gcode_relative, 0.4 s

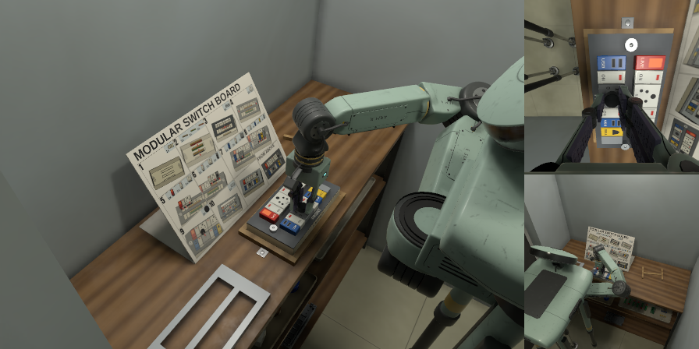R 501 -71 885, 0 0 -100, 100 0 0, 22. Base. Camera 235 497 1566, 41 -60 -69, -82 -57 1

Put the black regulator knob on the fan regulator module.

G91 G1 X0.2 Y0.0 Z-10.2 A0.0 B0.0 C0.0 S12.0
